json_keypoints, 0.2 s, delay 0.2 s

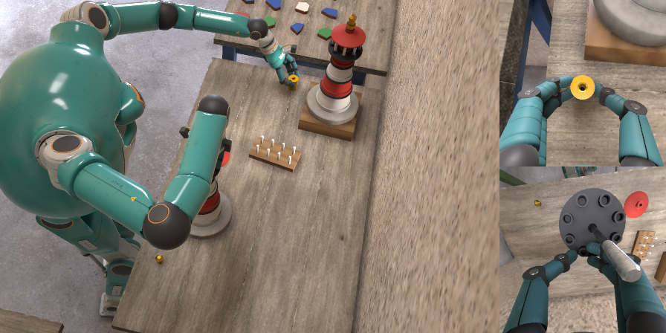R 360 -171 284, -2 4 -100, 37 93 3, 13, tips 0 -16 145, 12 14 146, -12 14 147. L 661 359 40, 55 -18 -82, -32 -95 0, 27, tips 0 22 146, 12 -22 147, -12 -21 147. Base. Camera 326 -1026 1504, 9 57 -82, 100 -9 4
{"right": {"points": [362.0, -175.5, 403.6, 353.5, -186.0, 283.3, 365.8, -155.3, 284.3], "thumb": [0.0, -16.5, 145.3], "index": [11.5, 13.7, 146.3], "middle": [-11.5, 13.9, 146.6]}, "left": {"points": [595.9, 380.2, 138.7, 653.9, 336.3, 40.4, 668.8, 380.7, 40.6], "thumb": [0.0, 22.4, 145.7], "index": [11.5, -21.8, 146.6], "middle": [-11.5, -21.1, 146.7]}, "base": [0.0, 0.0, 0.000]}

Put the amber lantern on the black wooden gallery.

{"right": {"points": [391.4, -170.7, 435.5, 381.7, -185.5, 315.1, 396.7, -148.0, 316.0], "thumb": [0.0, -19.1, 145.2], "index": [11.5, 17.9, 146.4], "middle": [-11.5, 19.1, 146.6]}, "left": {"points": [596.0, 380.1, 136.8, 656.4, 343.8, 38.4, 666.3, 373.2, 38.5], "thumb": [0.0, 13.0, 142.0], "index": [11.5, -13.8, 143.6], "middle": [-11.5, -14.7, 144.1]}, "base": [-0.2, 0.1, 0.000]}
